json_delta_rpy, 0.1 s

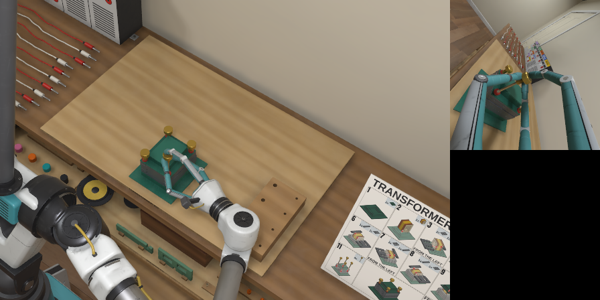R 423 -186 969, 24 97 -11, 85 -15 51, 12, tips 0 -11 197, 12 7 199, -10 5 198. Base. Camera -334 -824 2343, 51 31 -80, 60 -80 6

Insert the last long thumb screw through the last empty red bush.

{"arm": {"position": {"x": -0.2, "y": -0.4, "z": -2.4}, "grip": 0.00}}
